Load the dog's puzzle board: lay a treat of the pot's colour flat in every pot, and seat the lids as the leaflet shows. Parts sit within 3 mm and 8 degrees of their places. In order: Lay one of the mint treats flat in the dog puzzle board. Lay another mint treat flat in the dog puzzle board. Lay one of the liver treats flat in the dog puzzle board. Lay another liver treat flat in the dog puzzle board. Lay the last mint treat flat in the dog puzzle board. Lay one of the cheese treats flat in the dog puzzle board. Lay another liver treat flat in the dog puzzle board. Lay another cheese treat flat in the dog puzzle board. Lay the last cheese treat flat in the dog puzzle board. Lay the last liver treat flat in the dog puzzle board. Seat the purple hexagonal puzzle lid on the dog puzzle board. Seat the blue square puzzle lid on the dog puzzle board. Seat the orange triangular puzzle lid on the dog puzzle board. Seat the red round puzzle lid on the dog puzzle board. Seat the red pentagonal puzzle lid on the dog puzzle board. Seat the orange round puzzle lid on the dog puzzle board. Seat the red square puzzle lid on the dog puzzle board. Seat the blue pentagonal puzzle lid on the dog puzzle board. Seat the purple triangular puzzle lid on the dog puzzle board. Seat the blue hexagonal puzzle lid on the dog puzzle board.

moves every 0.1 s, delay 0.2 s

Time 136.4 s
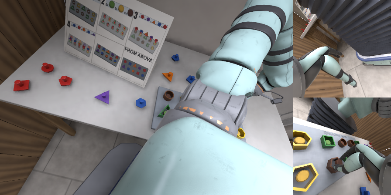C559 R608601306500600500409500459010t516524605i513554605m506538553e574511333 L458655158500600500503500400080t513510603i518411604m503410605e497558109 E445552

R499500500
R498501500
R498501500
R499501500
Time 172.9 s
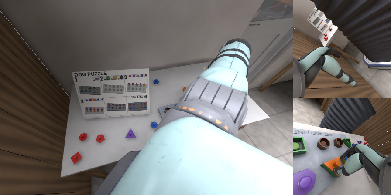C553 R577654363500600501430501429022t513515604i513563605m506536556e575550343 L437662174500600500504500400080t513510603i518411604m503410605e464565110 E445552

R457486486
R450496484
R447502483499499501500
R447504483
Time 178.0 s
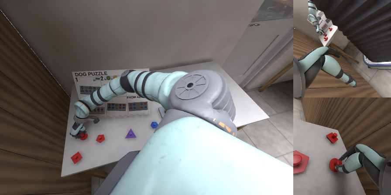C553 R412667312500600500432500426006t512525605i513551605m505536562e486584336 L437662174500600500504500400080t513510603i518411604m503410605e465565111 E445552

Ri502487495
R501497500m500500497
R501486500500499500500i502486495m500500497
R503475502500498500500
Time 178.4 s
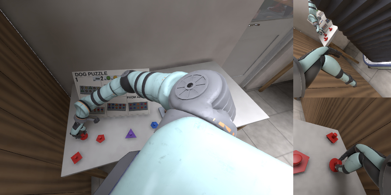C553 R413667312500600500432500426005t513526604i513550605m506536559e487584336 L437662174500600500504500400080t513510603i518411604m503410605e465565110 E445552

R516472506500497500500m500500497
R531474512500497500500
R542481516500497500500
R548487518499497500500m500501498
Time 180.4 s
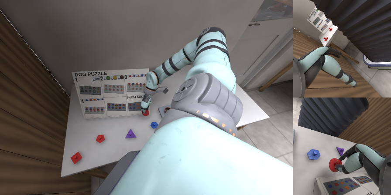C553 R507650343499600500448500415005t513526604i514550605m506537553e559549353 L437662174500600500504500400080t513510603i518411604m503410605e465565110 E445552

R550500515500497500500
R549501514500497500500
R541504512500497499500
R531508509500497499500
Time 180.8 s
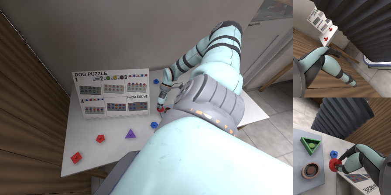C553 R529650349499600500452499413005t514526604i514550605m506537553e565544349 L437662174500600500504500400080t513510603i518411604m503410605e464565110 E445552

R517509505
R505508502
hold
hold
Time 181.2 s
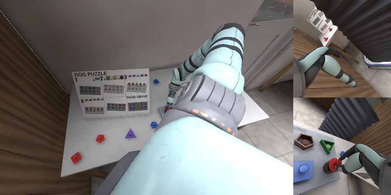C553 R538654352500600499454499411005t514526604i514550605m506537553e566546349 L437662174500600500504500400080t513510603i518411604m503410605e464565110 E445552

hold
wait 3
R499499500
R498499500
R498499499
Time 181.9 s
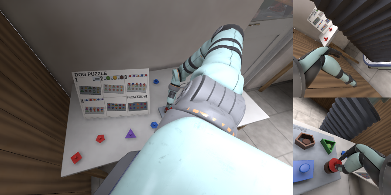C553 R538654352500600500454500411005t514526604i514550605m506537553e566546349 L437662174500600500504500400080t513510603i518411604m503410605e464565110 E445552

hold
hold
hold
R498500500
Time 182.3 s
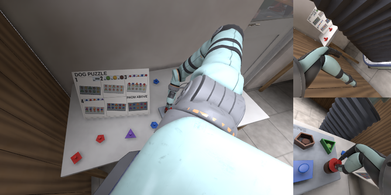C553 R537655352500600500454500411005t514526604i514550605m506537553e566547349 L437662174500600500504500400080t513510603i518411604m503410605e464565110 E445552

R497503500
R498505500
R499506500501500500500
R499505499
R499504499
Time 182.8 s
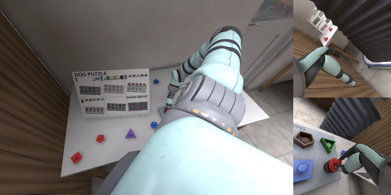C553 R537657352500600500454500411005t514526604i514550605m506537553e566549349 L437662174500600500504500400080t513510603i518411604m503410605e464565110 E445552

R500502500
Rt500514496
hold
hold
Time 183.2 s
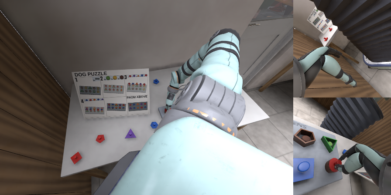C553 R537658352500600500454500411006t514525604i514550605m506537553e565550349 L437662174500600500504500400080t513510603i518411604m503410605e464565110 E445552

R499499500t500507498i500493498
Rt500501500i500501500
R499499500t500499500
Rt500499500i500502500
Rt500498500i500502500
Rt500498500i500503500
R499497500t500491500i500510500m500499503
R499494500t499490500i499511500m500499506
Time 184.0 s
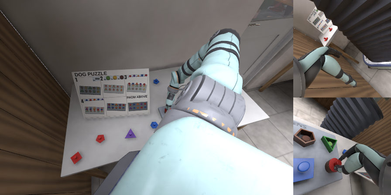C553 R537658352500600500454500411010t514522604i514552605m506537553e566550349 L437662174500600500504500400080t513510603i518411604m503410605e464565110 E445552

R500486500t499493500i499509500m500499506
R497477499t499498500m500500505
R486474492m499500504
R472477484
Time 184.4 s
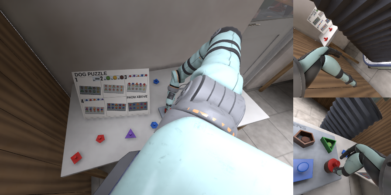C553 R537654351500600501454501411023t513514604i513563605m506536559e566545349 L437662174500600500504500400080t513510603i518411604m503410605e464565110 E445552

R461486479
R454495478
R452500479
R451502480
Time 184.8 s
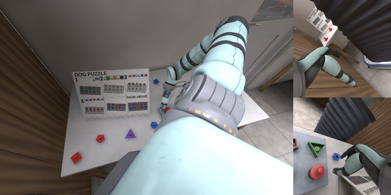C553 R524647345500600501454501411023t513514604i513564605m505536562e564542350 L437662174500600500504500400080t513510603i518411604m503410605e464565111 E445552

R451504481e477519511
R451505481e473521511
R451505481
R451505482
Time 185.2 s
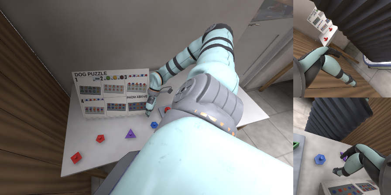C553 R502648336500600500454501411023t513514604i513564605m505536562e555551354 L437662174500600500504500400080t513510603i518411604m503410605e464565110 E445552

R451506481
R451507481500499501500
R452507482
R452506481
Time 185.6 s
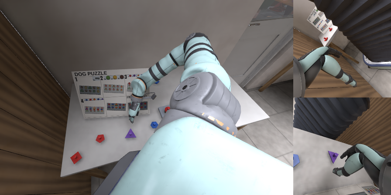C553 R481651328500600500454500411023t513514604i513564605m505536562e540561357 L437661174500600500504500400080t513510603i518411604m503410605e465565110 E445552

R452506480
R453506480
R453506479
R454506478
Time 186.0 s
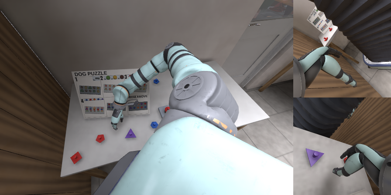C553 R459655320500600500455500411023t513514604i513564605m505536562e522570356 L437661174500600500504500400080t513510603i518411604m503410605e465565110 E445552

R461505480
R470504483
R482505489
R492505495
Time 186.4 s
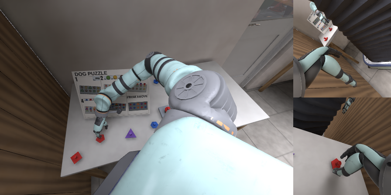C553 R441658311500600500455500411023t513514604i513564605m505536562e506576351 L437662174500600500504500400080t513510603i518411604m503410605e465565110 E445552

R498503499
hold
R501499501500500500500
hold
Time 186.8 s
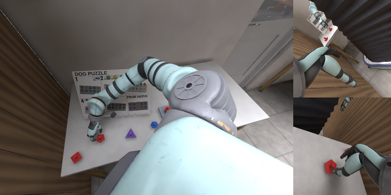C553 R437660309500600500455500411023t513514604i513564605m505536562e503577349 L437662174500600500504500400080t513510603i518411604m503410605e465565110 E445552

hold
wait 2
R502499500
hold
R502499501
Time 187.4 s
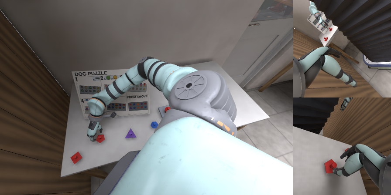C553 R437660309500600500455500411023t513514604i513564605m505536562e504577349 L437662174500600500504500400080t513510603i518411604m503410605e465565110 E445552

hold
hold
hold
R500508500t500506500i500494500
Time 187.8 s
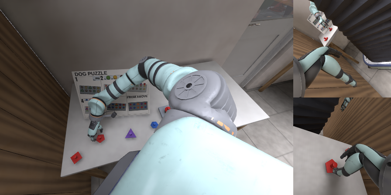C553 R437660309500600500455500411023t513514604i513564605m505536562e504577349 L437662174500600500504500400080t513510603i518411604m503410605e465565110 E445552

R500516501t500511500i500489500
R501514501t500512500i500488500
R501508500t500511500i500489500
R501503500t500503500i500494500
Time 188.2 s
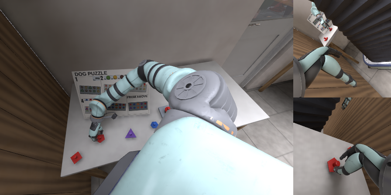C553 R437665309500600500455500411010t513523605i513555606m505536562e503581347 L437662174500600500504500400080t513510603i518411604m503410605e465565110 E445552

Ri500498499
R500500501t500505498i501493497m500500499
R500500501t501512496i502488496m501500497
Rt501515495i502486495
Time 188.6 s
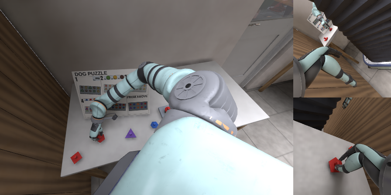C553 R437667309500600500455500411006t513525605i513551605m505536562e503582347 L437662174500600500504500400080t513510603i518411604m503410605e465565110 E445552

Rm500500497
R501497500500499500500t501515495i502486495m500500497
R501486500500495500500
R502475501500490500500m500500497
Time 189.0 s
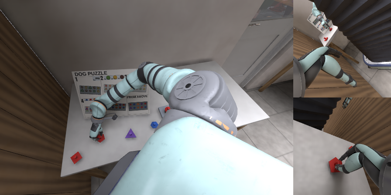C553 R437666309500600500455500410004t513527604i513550605m505536558e503581347 L437662174500600500504500400080t513510603i518411604m503410605e465565110 E445552

R515472506500488500500
R529474512499488500500
R541480517499487500500m500500498
R548486520500487500500
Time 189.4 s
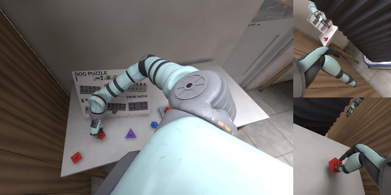C553 R444656312500600500470500404004t512527604i513550605m505536556e507573352 L437662174500600500504500400080t513510603i518411604m503410605e465565110 E445552

R551490521500487499500
R551492520499486499500m500501498
R551493519499486499500
R551493519500486499500
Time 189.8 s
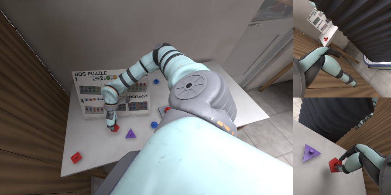C553 R465651320499600500490500400004t512527604i513550605m506537554e522565357 L437661174500600500504500400080t513510603i518411604m503410605e465565110 E445552

R551492519500485499500
R552492518500485499500
R552492518500485499500
R552492518500485499500
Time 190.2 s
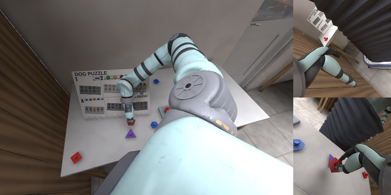C553 R487648328499600500512501401005t512527604i513551605m506537553e535556359 L437661174500600500504500400080t513510603i518411604m503410605e465565110 E445552

R551492518500485499500
R551493518500485499500
R551493518500484499500
R552493518500484498500
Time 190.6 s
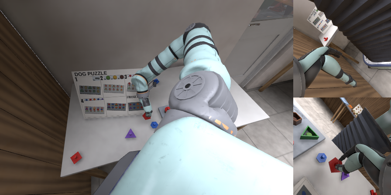C553 R509645336499600500534501406005t512527604i513551605m506537553e547547357 L437661174500600500504500400080t513510603i518411604m503410605e465565110 E445552

R552493518500484498500
R552494518500484499500
R552495518500484499500
R551495518500484499500
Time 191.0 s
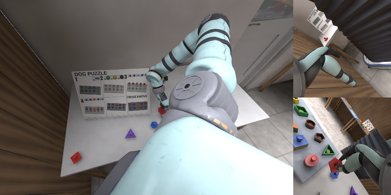C553 R532642343499600500555500416005t512527604i513551605m506537553e557539353 L437661174500600500504500400080t513510603i518411604m503410605e465565110 E445552

R551495518500484499500t503514496
R552496519501484499500
R552498519501484499500
R551498519500483500500
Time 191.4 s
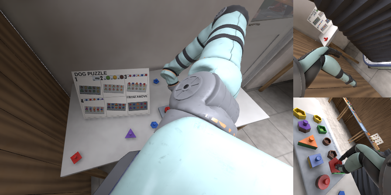C553 R554641351500600500573500432005t513527604i513550605m506537553e564533349 L437661174500600500504500400080t513510603i518411604m503410605e464565110 E445552

R552499519500483500500
R552500519501484499500
R551502519501484499500
R551503520501483499500
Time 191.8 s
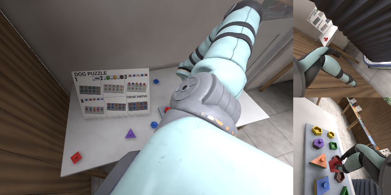C553 R577641359499600499587500452005t513527604i513550605m506537553e568530346 L437661174500600500504500400080t513510603i518411604m503410605e464565110 E445552

R551505520501483499500
R550507520501484500500
R550509520501484500500
R548512519501483499500e498522505
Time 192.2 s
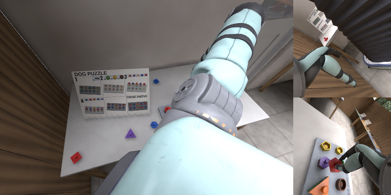C553 R599644367499600499597501474005t514527604i513550605m506537553e569533346 L437661174500600500504500400080t513510603i518411604m503410605e464565110 E445552

R540514516501483499500e495526507
R529515513501485499500e498526504
R516513508501491499500
R506509503t500514495
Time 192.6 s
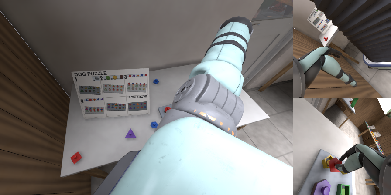C553 R616652374499600499600501497005t514527604i513550605m506537553e568544348 L437662174500600500504500400080t513510603i518411604m503410605e464565110 E445552

R501503501
hold
hold
hold
